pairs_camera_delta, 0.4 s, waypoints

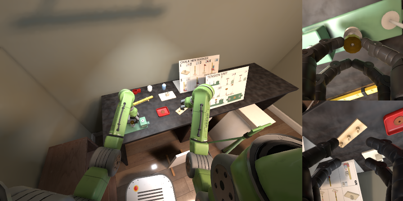R 248 43 728, 5 29 96, -99 -10 8, 39, tips 18 -28 147, 18 28 147, -18 28 146, -18 -27 146. L -135 142 777, 0 64 76, -100 -1 1, 21, tips 18 18 146, 18 -19 146, -18 -7 143, -18 6 142. Base. Head -8 50. Camera 767, 0 -64 -77

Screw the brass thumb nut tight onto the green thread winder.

R: position x=+0 y=+0 z=+0 grip=-1 thumb thumb_x=+0 thumb_y=+1 thumb_z=+0 index index_x=+0 index_y=+0 index_z=+0 middle middle_x=+0 middle_y=-1 middle_z=+0 ring ring_x=+0 ring_y=+0 ring_z=+0 | L: position x=+15 y=+7 z=-5 rotation rx=+0.2 ry=+36.6 rz=+43.9 grip=-15 thumb thumb_x=+0 thumb_y=-11 thumb_z=-4 index index_x=+0 index_y=+14 index_z=-4 middle middle_x=+0 middle_y=+3 middle_z=-2 ring ring_x=+0 ring_y=-2 ring_z=-1 | base forward=+0 left=+0 turn_left=+0.0
